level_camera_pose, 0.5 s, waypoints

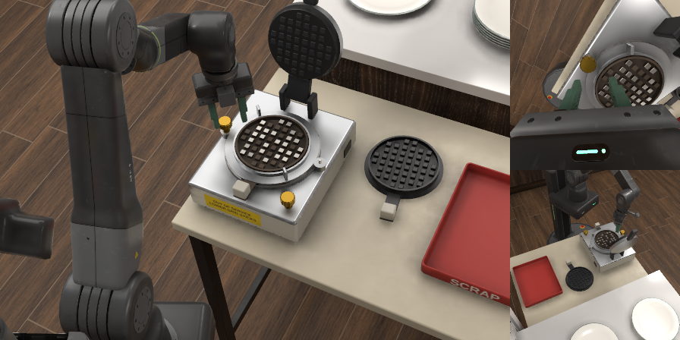R -158 1129 1033, 1 100 -3, 98 -1 22, 46. Base. Camera 2047, -7 78 62, 100 9 0
R460782508501600497598499522046 B500500500

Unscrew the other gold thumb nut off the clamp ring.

R457782514500600500598500519046
